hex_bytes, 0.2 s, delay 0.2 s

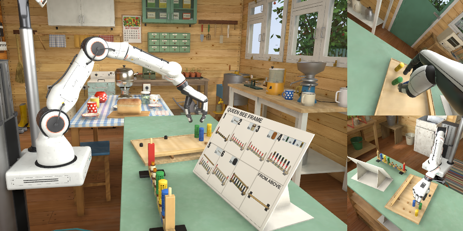R 126 373 1502, 0 100 0, 100 0 8, 21, tips 21 37 177, 22 97 178, 9 62 105, -14 57 94, -30 55 85. Base. Camera 486, 0 23 97, 100 -1 0

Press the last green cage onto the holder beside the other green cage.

802805809800800800D91800800800800800800800800800800800800800800800800800800
